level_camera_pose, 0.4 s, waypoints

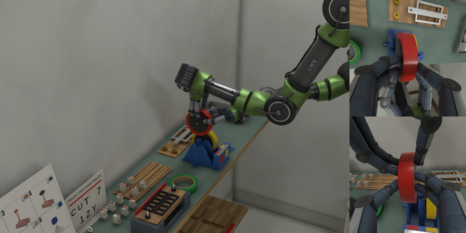R 112 873 1699, -87 38 30, 35 6 93, 21, tips 0 -19 145, 12 19 146, -12 19 146. L 83 846 1712, 8 96 27, 48 -28 83, 25, tips 0 21 146, 12 -21 147, -12 -21 147. Base. Camera 1074, -1 45 89, 100 2 0
R528718675413538530535506593021t500500500i500500500m500500500 L521711678508596527548472583025t500500500i500500500m500500500 B500500500

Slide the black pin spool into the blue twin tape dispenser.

R528718675413538530535506593007t500513495i500488496m500487495 L521711678508596528548472583007t500485494i500514496m500512496
